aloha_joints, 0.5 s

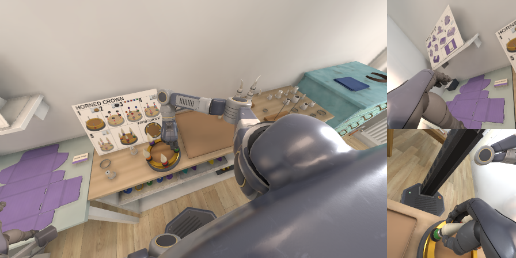R joints 39 68 -85 70 101 -103 -113, 428 -180 132, 0 0 -100, -85 53 0, 21, tips 15 27 124, 23 63 125, 6 62 125, -10 43 56, -22 42 51. L joints -81 29 126 141 22 -66 -43, 400 329 264, 54 17 -83, -79 -24 -56, 96, tips 15 12 123, 21 -106 124, 4 -106 125, -13 -107 122, -28 -104 102. Torso joints 621. Base. Head -37 52. Camera 94 -46 696, 50 -37 -78, -60 -80 0
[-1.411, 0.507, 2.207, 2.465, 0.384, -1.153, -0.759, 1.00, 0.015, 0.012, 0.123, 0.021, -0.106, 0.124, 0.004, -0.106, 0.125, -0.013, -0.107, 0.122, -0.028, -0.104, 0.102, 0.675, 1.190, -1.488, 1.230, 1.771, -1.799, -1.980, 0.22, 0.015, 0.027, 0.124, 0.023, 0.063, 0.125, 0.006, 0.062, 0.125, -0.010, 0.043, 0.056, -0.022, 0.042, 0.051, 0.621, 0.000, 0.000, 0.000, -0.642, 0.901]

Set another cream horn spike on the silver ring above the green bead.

[-1.411, 0.507, 2.207, 2.465, 0.384, -1.153, -0.759, 1.00, 0.015, 0.012, 0.123, 0.021, -0.106, 0.124, 0.004, -0.106, 0.125, -0.013, -0.107, 0.122, -0.028, -0.104, 0.102, 0.672, 1.168, -1.499, 1.208, 1.750, -1.784, -2.003, 0.06, 0.015, 0.038, 0.122, 0.023, 0.059, 0.123, 0.006, 0.056, 0.123, -0.010, 0.043, 0.056, -0.021, 0.041, 0.052, 0.621, 0.000, 0.000, 0.000, -0.641, 0.901]
